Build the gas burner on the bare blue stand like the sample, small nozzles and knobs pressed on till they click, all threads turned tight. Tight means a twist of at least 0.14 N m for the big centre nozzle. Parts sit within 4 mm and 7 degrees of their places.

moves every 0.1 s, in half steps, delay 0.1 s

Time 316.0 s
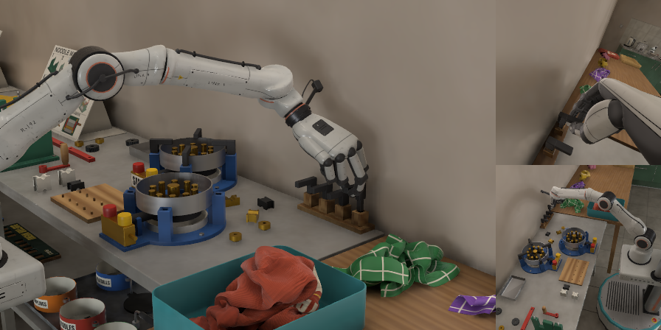C518 R555642663528595515565493424008t521550676i534579678m509580677r486560580l469559573e418570633

R456424507500510500500
R426452513500520500500
R403482515501526502500
R392494517501528502500
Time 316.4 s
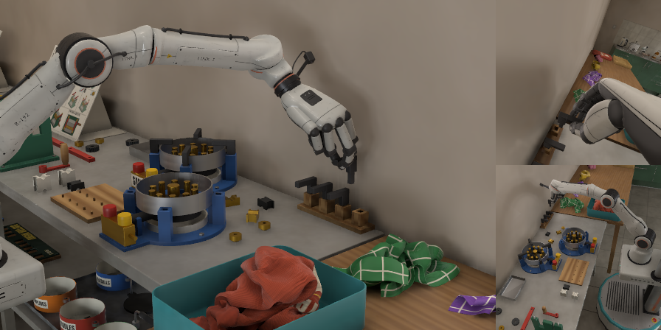C518 R544629665529595513557493418008t521550676i534579678m509580677r486560580l469560573e408560634

R391494515498530501500
R389496517498530501500
R389498517500530503500
R389498517501530504500
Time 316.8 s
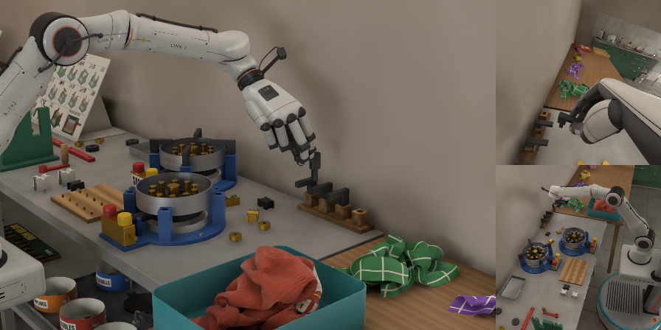C518 R521628668533594507538493408008t521550676i534579678m509580677r486560580l469560573e397551635

R394496516498530504500
R391496515498530504500
R391496515500530503500
R393498514500530503500
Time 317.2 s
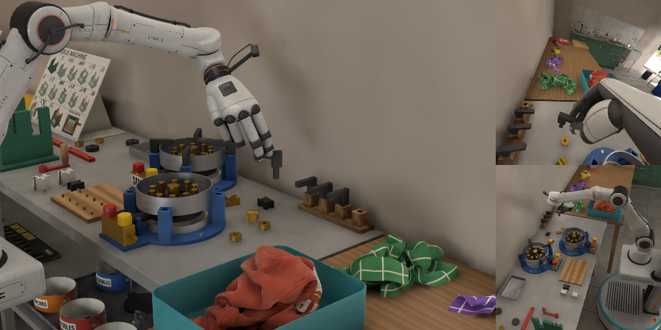C518 R498627671533594499517493402008t521550676i534579678m509580677r486560580l469560573e389547637

R394498516500530503500
R394498516501530504500
R403500515501528504500
R433512508500520503500
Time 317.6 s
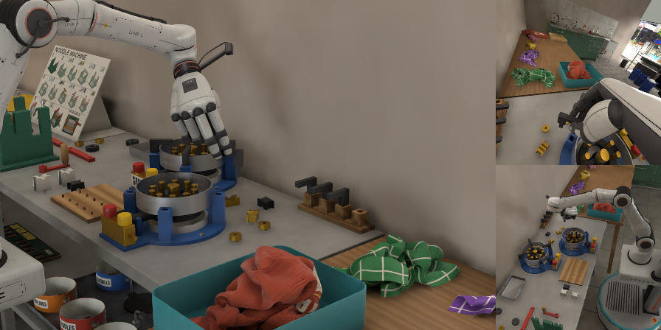C518 R475626675532595493496494400008t521550676i534579678m509580677r486560580l469560573e382544638

R465520503
R487518499500504503500
R496510498
R498502497
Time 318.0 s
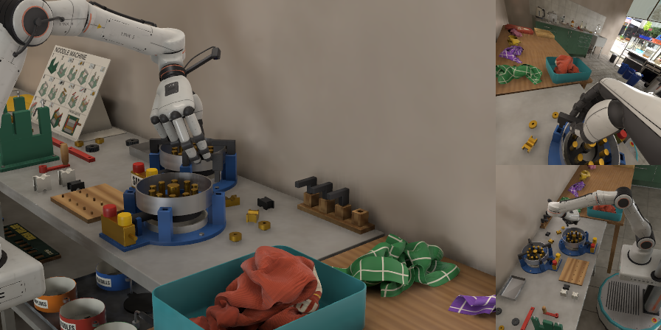C518 R468630676531595490489494401008t521550676i534579678m509580677r486560580l469560573e382545640

hold
Rt505529489r500501499
hold
hold
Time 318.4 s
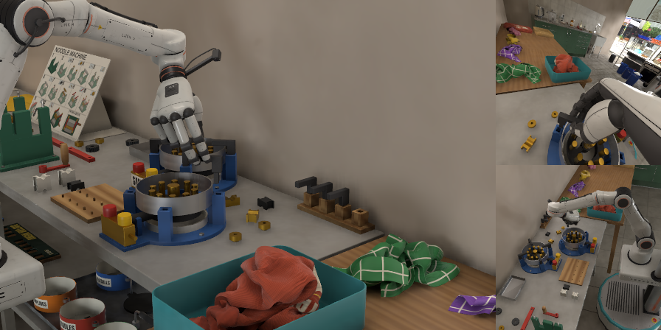C518 R468630675530595491489494401008t521550676i534579678m509580677r486561579l469560573e382545639

hold
R500498497
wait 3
R499502496503500498500
R497510495505500494500
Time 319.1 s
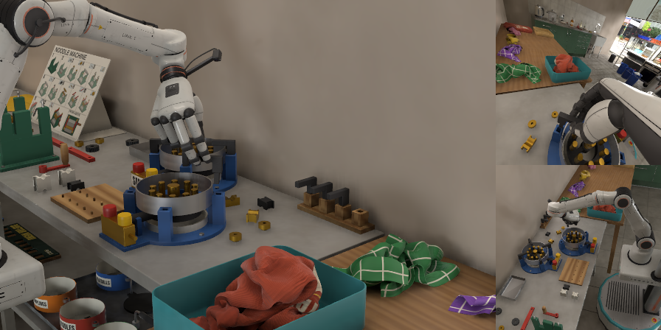C518 R468631675530595491489494401008t521550676i534579678m509580677r486561579l469560573e382545639

R497522495507500493500
R498532497507500495500
R500532497
R499526498502500499500
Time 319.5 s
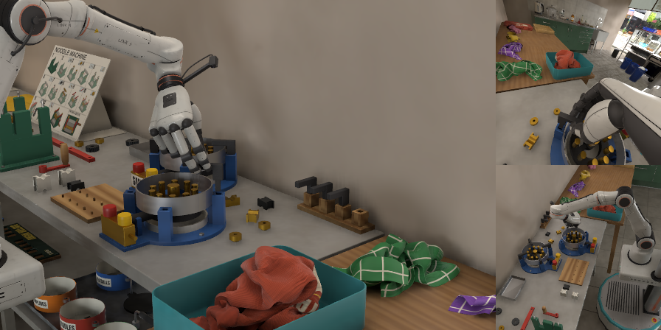C518 R469637675534594495489499401008t521550676i534579678m509580677r486561579l469560573e381544638

R496524498
R498522497
R499522498
R499520498
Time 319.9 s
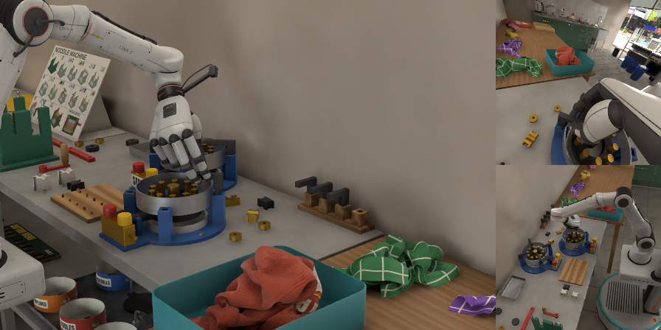C518 R468643675534594495489499401008t521550676i534579678m509580677r486561579l469560573e382545639

R499510498
hold
hold
Rt504522493i497489496m499491496
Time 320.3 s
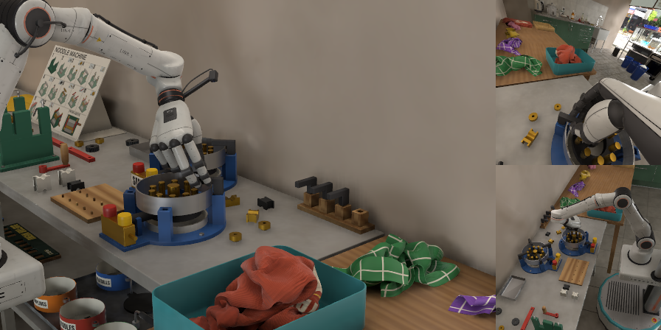C518 R468644675534594495489499401008t521550676i534579678m509580677r486561579l469560573e383545640

Rt501508498i499496499m500497499
R499500498t500499500i500501500m500501500
Rt500499500m500501500
Rt500499500i500502500m500502500
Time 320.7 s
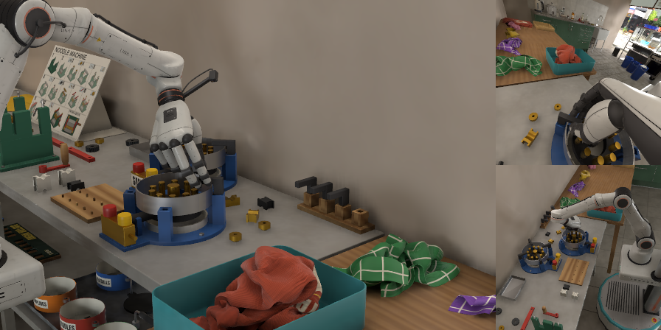C518 R468644675534594495489499401012t521548677i534581678m509581678r486561579l469560573e383545640

Rt500499500i500502500m500502500
Rt500495500i500507500m500506500r500499502l500499502
Rt501493500i500508500m500507500l500500504
Rt501496500m500506500r500497508l500499505
